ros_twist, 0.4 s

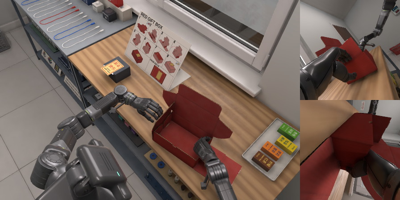R 590 -113 40, 82 3 -57, 0 100 5, 0, tips 16 37 123, 21 49 125, 5 49 124, -12 48 122, -27 49 109. L 540 152 83, 5 -80 -60, 1 60 -80, 48, tips 15 -16 124, 21 -78 125, 4 -80 126, -12 -81 121, -27 -81 110. Base. Camera -34 -258 1115, 50 38 -78, 60 -80 -1

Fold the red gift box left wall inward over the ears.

right_twist: {linear: {x: 0.000, y: -0.001, z: 0.000}, angular: {x: 0.00, y: 0.00, z: 0.00}}
right_gripper: {position: 0.000}
right_thumb: {thumb_x: 0.000, thumb_y: 0.000, thumb_z: 0.000}
right_index: {index_x: -0.001, index_y: -0.002, index_z: -0.002}
right_middle: {middle_x: 0.000, middle_y: 0.000, middle_z: 0.000}
right_ring: {ring_x: 0.000, ring_y: 0.000, ring_z: 0.000}
right_little: {little_x: -0.005, little_y: 0.002, little_z: 0.001}
left_twist: {linear: {x: -0.003, y: -0.083, z: 0.037}, angular: {x: 0.39, y: -0.01, z: -0.01}}
left_gripper: {position: 0.046}
left_thumb: {thumb_x: -0.001, thumb_y: 0.000, thumb_z: 0.001}
left_index: {index_x: 0.000, index_y: -0.003, index_z: 0.001}
left_middle: {middle_x: 0.000, middle_y: 0.001, middle_z: 0.000}
left_ring: {ring_x: 0.000, ring_y: 0.001, ring_z: 0.000}
left_little: {little_x: 0.001, little_y: -0.009, little_z: -0.003}
cmd_vel: {linear: {x: 0.000, y: 0.000}, angular: {z: 0.000}}
